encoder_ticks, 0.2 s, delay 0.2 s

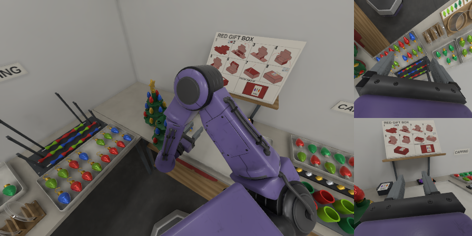R joints 128 -8 25 125 -32 -145 48, 401 -290 268, 34 -93 12, -94 -33 9, 46. L joints 168 44 16 89 -10 -110 34, 475 401 424, 0 -1 -100, 21 98 -1, 94. Torso joints 754. Base. Head -28 46. Camera 121 -37 711, 61 -33 -72, -47 -88 0
3508,1956,2329,3471,1683,399,2596,46,3958,2550,2230,3057,1938,800,2434,94,754,0,0,2048,1731,2571

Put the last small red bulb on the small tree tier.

3559,2210,2222,3466,1714,474,2471,46,3959,2549,2230,3058,1938,800,2434,94,753,0,0,2048,1731,2570
